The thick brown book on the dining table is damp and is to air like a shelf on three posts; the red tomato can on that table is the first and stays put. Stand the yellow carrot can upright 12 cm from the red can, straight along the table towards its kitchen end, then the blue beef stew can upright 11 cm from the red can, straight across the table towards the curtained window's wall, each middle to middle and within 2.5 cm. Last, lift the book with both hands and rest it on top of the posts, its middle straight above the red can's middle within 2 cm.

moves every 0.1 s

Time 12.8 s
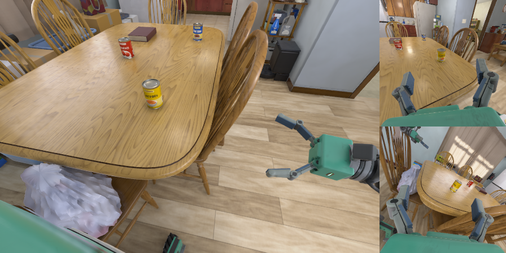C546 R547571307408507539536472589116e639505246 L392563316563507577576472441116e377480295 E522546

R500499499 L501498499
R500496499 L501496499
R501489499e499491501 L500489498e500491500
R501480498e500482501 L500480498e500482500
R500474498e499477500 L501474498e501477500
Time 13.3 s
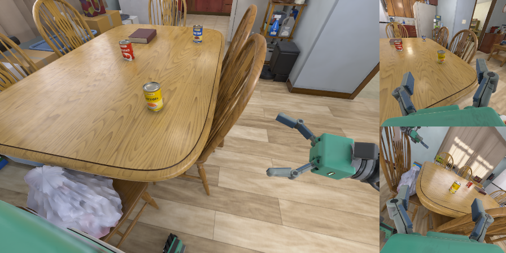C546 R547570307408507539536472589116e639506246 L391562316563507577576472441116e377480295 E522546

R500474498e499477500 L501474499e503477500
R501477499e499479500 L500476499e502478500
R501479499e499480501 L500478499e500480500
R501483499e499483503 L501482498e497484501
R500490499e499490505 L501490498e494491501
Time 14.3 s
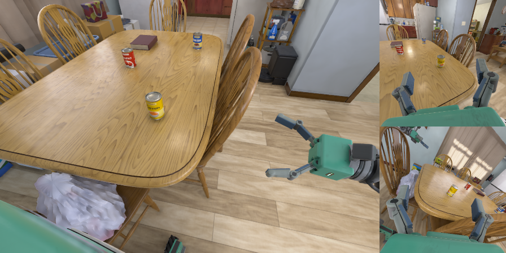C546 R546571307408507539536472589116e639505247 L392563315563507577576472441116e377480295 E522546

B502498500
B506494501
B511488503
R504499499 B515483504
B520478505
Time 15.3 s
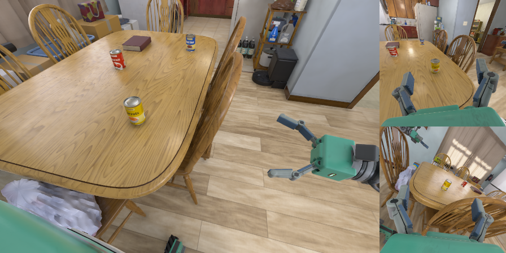C546 R548571307408507539536472589116e637505244 L393563315563507577576472441116e375479294 E522546

B543456509
B545453510
B547451511
B548449511
B549448511
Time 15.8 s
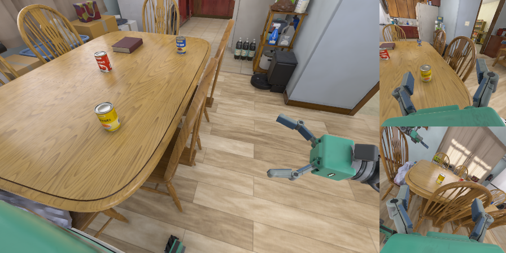C546 R547571307408507539536472589116e636505244 L392563315563507577576472441116e374479294 E522546

B550448511
B550448511
B550449511
B549450511
B547451511
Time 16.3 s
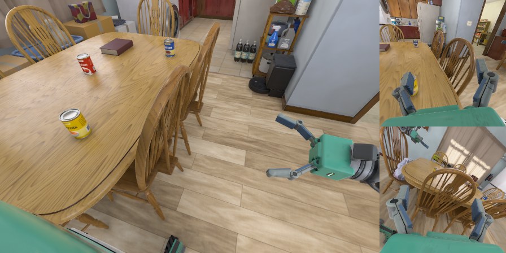C546 R547571307408507539536472589116e635505244 L391563316563507577576472441116e373480294 E522546

B545453510
B543455510
B540458509
B536462508
B533466507
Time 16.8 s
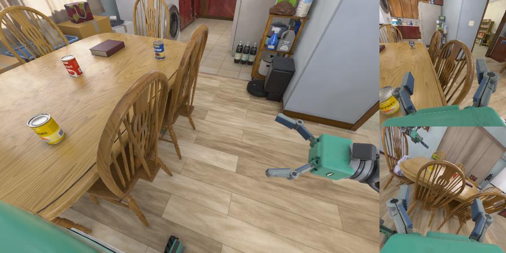C546 R546571307408507539536472589116e635505245 L391563316563507577576472441116e373480295 E522546

B529470507
B525474506
B520478505
B515483503
B511489502
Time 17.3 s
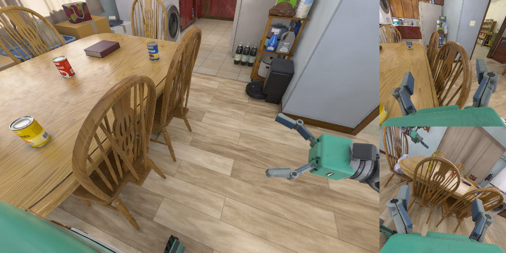C546 R546571307408507539536472589116e637505246 L391563316563507577576472441116e375480295 E522546

B506494501
hold
hold
hold
hold
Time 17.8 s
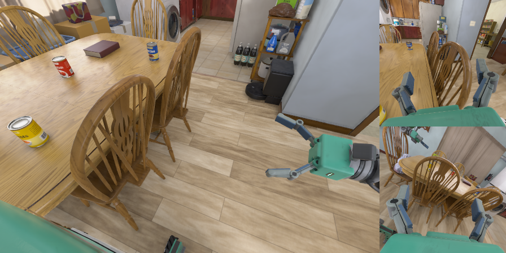C546 R546571307408507539536472589116e638505247 L391563316563507577576472441116e376480296 E522546

hold
hold
hold
L499498501498500501500
L495499504494500502500
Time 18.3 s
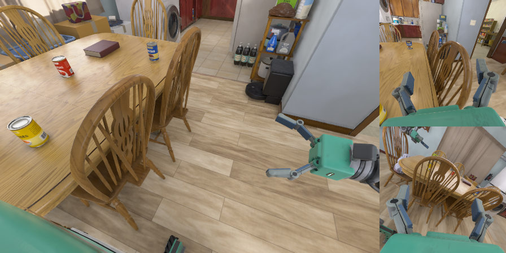C546 R547571307408507539536472589116e639505246 L391563316563509577576471442116e378479296 E522546

L490499509489500504500
L486499513484500506500
L482499517480499508500
L479500519478496509500
L477500520477494509500
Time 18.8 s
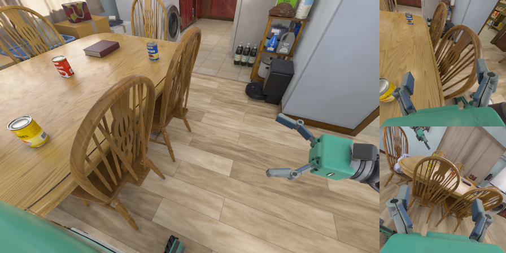C546 R547571307408507539536472589116e639505246 L381564325557543570582463456116e395473304 E522546

L475500520478492509500e544500526
L474501520479490510500
L474504520480487511500
L474511519482485511500
L473519518484484511500e527522527
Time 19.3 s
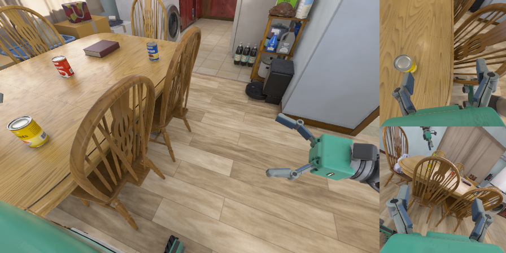C546 R546571307408507539536472589116e638505246 L367568337532576557594468489116e415476317 E522546

L471529518486483512500e522528529
L471537518487481512500e517533529
L471541518490480512500e515535527
L471540516492480512500e513537524
L474533514494481511500
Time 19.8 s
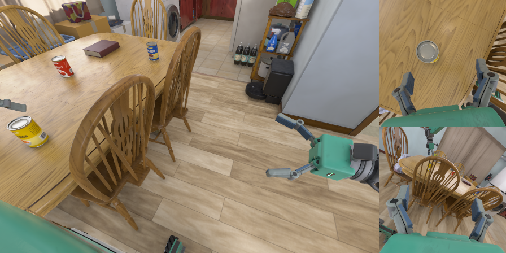C546 R546571307408507539536472589116e639505246 L351588347497590544596489527116e423493331 E522546

L477524511496483510500
L484514507498487508500
L490507503499492505500
L496501500500496503500
L499499499
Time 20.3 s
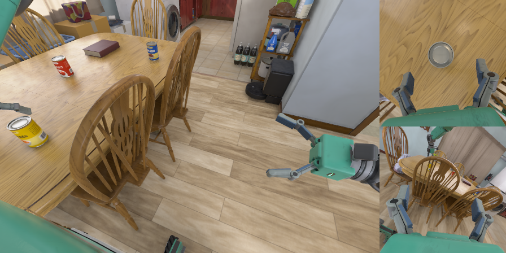C546 R546571307408507539536472589116e639505246 L344595351481590539590500543116e426501335 E522546

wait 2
L500498498
hold
L500497497
L500496497
hold
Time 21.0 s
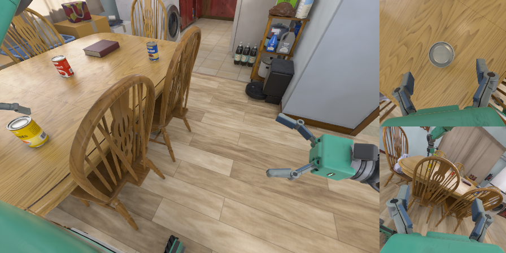C546 R546571307408507539536472589116e639505246 L344594350481590540590500543116e426501335 E522546

hold
L501499499
L500502500
L499506502e499509504
L497513505e496514506
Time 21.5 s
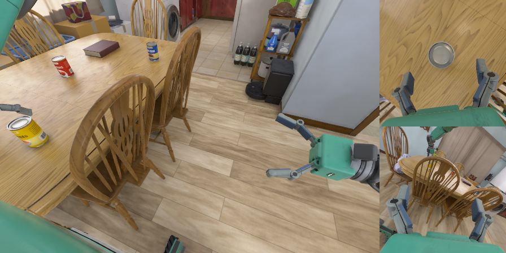C546 R546571307408507539536472589116e639505246 L344596351481590539590500543116e426502336 E522546

L495519508e493517506
L494524510e490519506
L494525511500500500500e490521506
L495524509
L496521506
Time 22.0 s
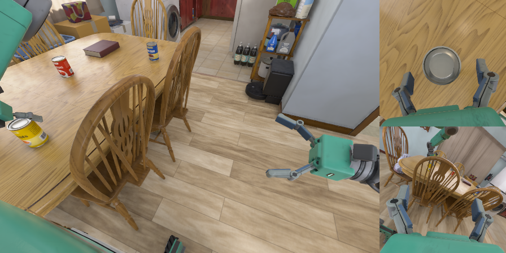C546 R546571307408507539536472589116e639505246 L340611357481590539590500543116e420512339 E522546

L498515504
L499510502
L500506501
L500503500
hold
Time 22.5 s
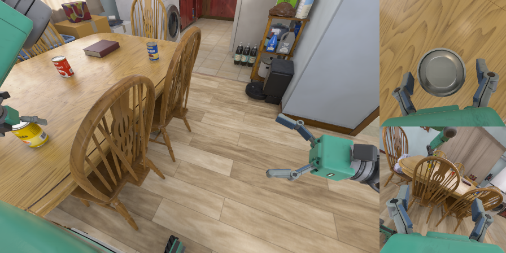C546 R546571307408507539536472589116e639505246 L340616358481590539590500543116e418516339 E522546

hold
L501498498500500500460
L501498499500500500460
L501498499500500500460
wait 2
L500498499500500500460
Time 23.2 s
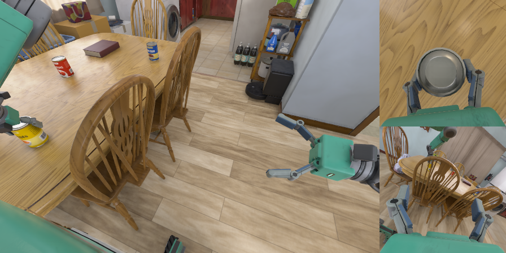C546 R547571307408507539536472589116e639505246 L340616358481590539590500543076e418516339 E522546

L500498499500500500460
L501498499500500500490
L501498499500500500490
L501498499500500500490
hold
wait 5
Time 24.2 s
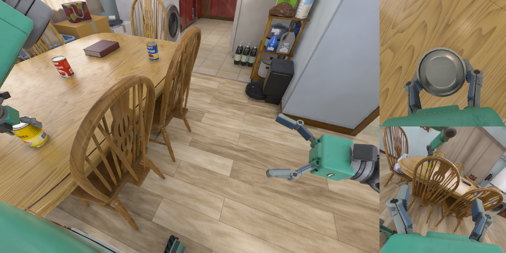C546 R546571307408507539536472589116e639505246 L340616358481590539590500543075e418516339 E522546

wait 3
L501498499
hold
hold
L501495499e503502501
L500490499e504498500
L495484497500499500500e501495499
L489479493501497500500
L479478488501496501500
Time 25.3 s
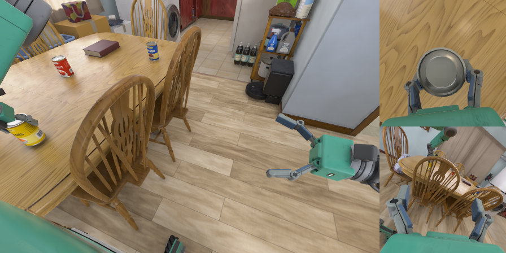C546 R547571307408507539536472589116e639505245 L338612357481590538589500545075e418515339 E522546

L470481484501494501500
L462488480500492500500e473504495
L457493477500491500500e468509494
L456495474501491501500e468510493
L458495473501491501500e469511492
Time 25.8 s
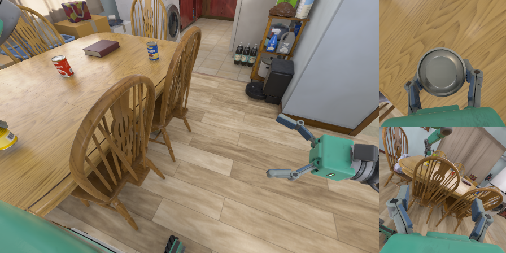C546 R547571307408507539536472589116e639505245 L317608347476590536582500557075e403516335 E522546

L463495473500492501500
L470496477500493501500
L480495483501495501500
L489495489501497500500
L496495494
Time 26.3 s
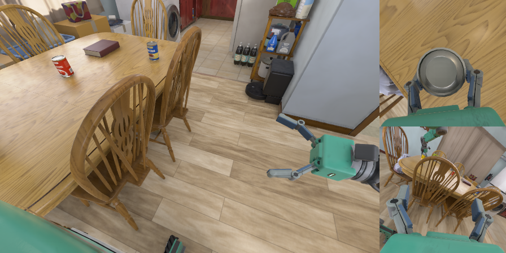C546 R547571307408507539536472589116e640505245 L303607337471590533575500566075e392518331 E522546

hold
L501496498500500501500
hold
hold
B503501500
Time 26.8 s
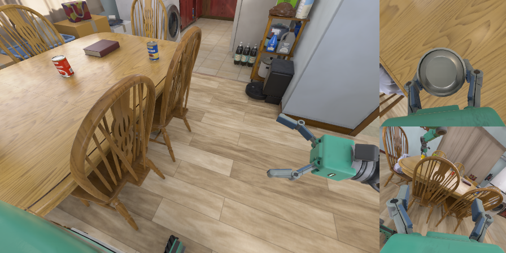C546 R547571307408507539536472589116e639505245 L302607336471590533575500566075e392518331 E522546

B509502500
B515503500
B521504499
B528505499
B534506499
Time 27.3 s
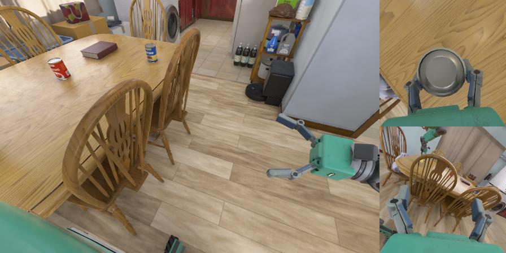C546 R547571307408507539536472589116e639505246 L302607337471590533575500566075e392518331 E522546

B539506500
B544507500
B549508499
B554509499
B558510499
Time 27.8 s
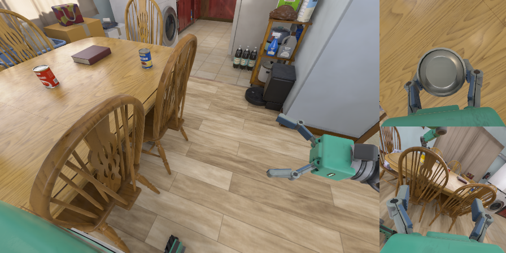C546 R547571307408507539536472589116e639505246 L302607337471590533575500566075e392518331 E522546

L501496499 B561511499
B564511499
B567512499
B569512498
B571512498
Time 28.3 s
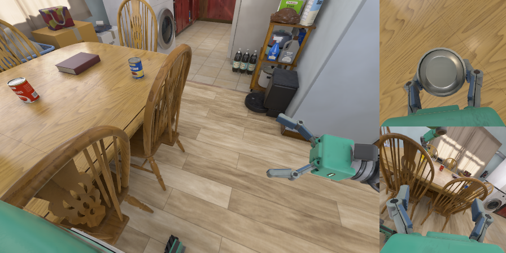C546 R547571307408507539536472589116e639505246 L302607337471590533575500566075e392518331 E522546

B572512499
B572513499
B572513499
B572512499
B570512499
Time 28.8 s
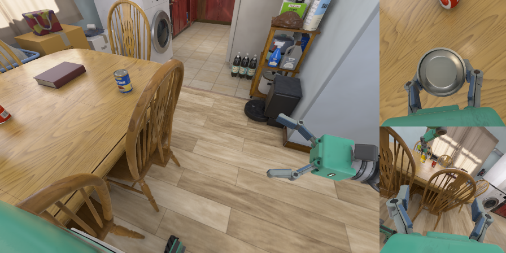C546 R547571307408507539536472589116e640505245 L302607336471590533575500566075e392518331 E522546

B568512499
B566511498
B564511499
B561510499
B557510499
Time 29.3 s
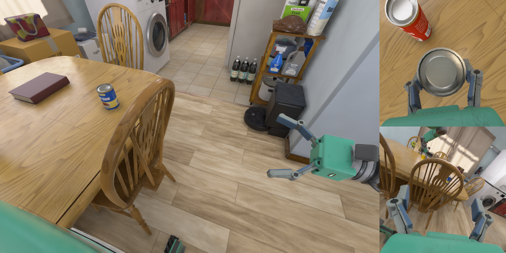C546 R547571307408507539536472589116e639505245 L302607336471590533575500566075e392518330 E522546

B551509499
B547508499
B542507499
B537507499
B531506500
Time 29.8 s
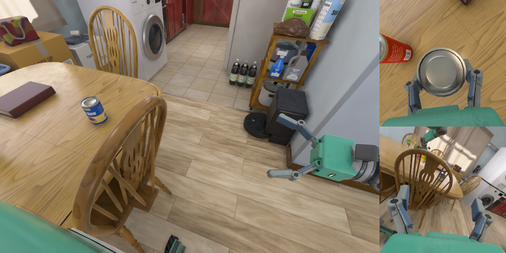C546 R547571307408507539536472589116e639505245 L302607336471590533575500566075e392518330 E522546

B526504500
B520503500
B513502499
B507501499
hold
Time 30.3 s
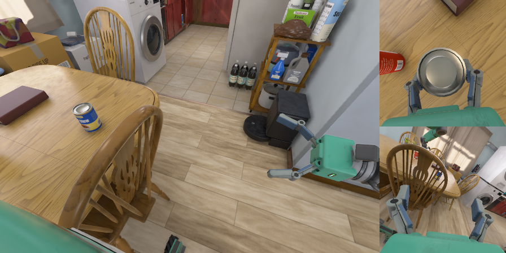C546 R547571307408507539536472589116e640505245 L302607336471590533575500566075e392518330 E522546

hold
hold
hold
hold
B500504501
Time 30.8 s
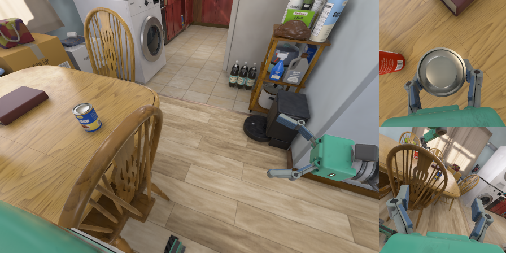C546 R547571307408507539536472589116e639505245 L302607336471590533575500566075e392518331 E522546

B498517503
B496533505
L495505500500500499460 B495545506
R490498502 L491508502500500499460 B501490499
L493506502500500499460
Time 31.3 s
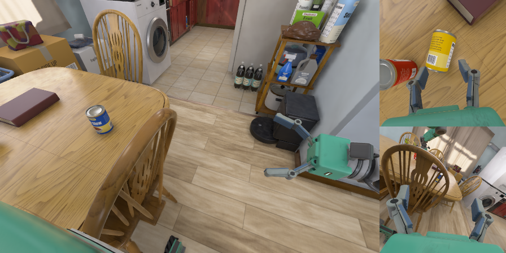C546 R547571307408509539535472589116e643505245 L302611336472590533575499566059e395518329 E522546

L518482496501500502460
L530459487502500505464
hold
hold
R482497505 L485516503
